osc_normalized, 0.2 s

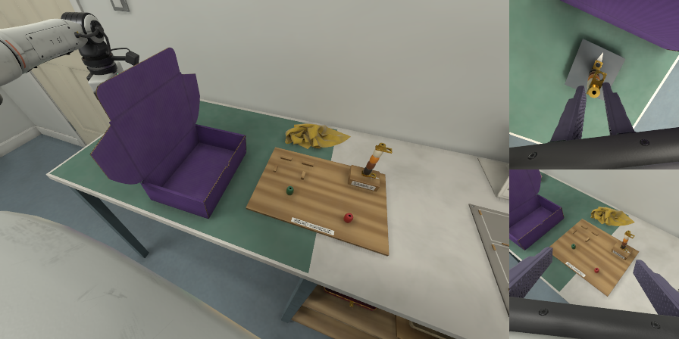R 397 -168 428, 57 52 -63, 61 -78 -9, 128. L 469 641 165, 0 0 -100, -78 -62 0, 27. Base. Head 27 47. Camera 141 36 558, 61 31 -73, 45 -89 0

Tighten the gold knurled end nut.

[0.000, 0.000, 0.000, 0.000, 0.000, 0.000, -1.00, 0.000, 0.000, 0.000, -0.001, 0.000, 0.292, 0.58, 0.000, 0.000, 0.000, 0.000, 0.000]
